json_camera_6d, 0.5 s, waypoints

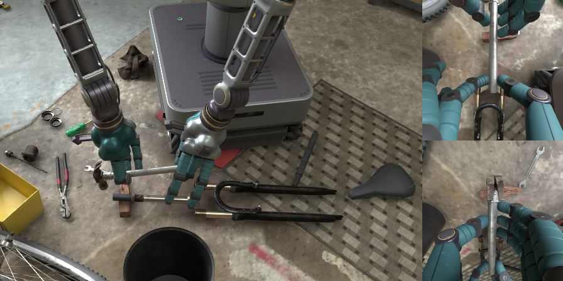R -271 101 1474, 7 65 76, -7 -75 65, 17, tips 0 -24 231, 37 22 234, 0 21 234, -37 21 234. L -98 84 1467, -44 60 67, -7 -77 64, 16, tips 0 24 231, 37 -125 232, 0 -20 234, -37 -125 232. Camera 1402, 7 -64 -76
{"right": {"position": [-0.271, 0.101, 1.474], "rotation": [-0.995, 0.100, 0.001, -0.075, -0.752, 0.655], "gripper": 0.017, "thumb": [0.000, -0.024, 0.231], "index": [0.037, 0.022, 0.234], "middle": [0.000, 0.021, 0.234], "ring": [-0.037, 0.021, 0.234]}, "left": {"position": [-0.098, 0.084, 1.467], "rotation": [-0.898, -0.232, -0.374, -0.068, -0.767, 0.638], "gripper": 0.016, "thumb": [0.000, 0.024, 0.231], "index": [0.037, -0.125, 0.232], "middle": [0.000, -0.020, 0.234], "ring": [-0.037, -0.125, 0.232]}}

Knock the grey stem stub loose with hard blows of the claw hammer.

{"right": {"position": [-0.270, 0.079, 1.447], "rotation": [-0.991, -0.017, -0.136, -0.074, -0.765, 0.639], "gripper": 0.003, "thumb": [0.000, -0.021, 0.231], "index": [0.037, 0.021, 0.234], "middle": [0.000, 0.019, 0.234], "ring": [-0.037, 0.019, 0.234]}, "left": {"position": [-0.098, 0.085, 1.469], "rotation": [-0.898, -0.230, -0.374, -0.069, -0.766, 0.639], "gripper": 0.001, "thumb": [0.000, 0.007, 0.224], "index": [0.037, -0.125, 0.232], "middle": [0.000, 0.008, 0.222], "ring": [-0.037, -0.124, 0.232]}}
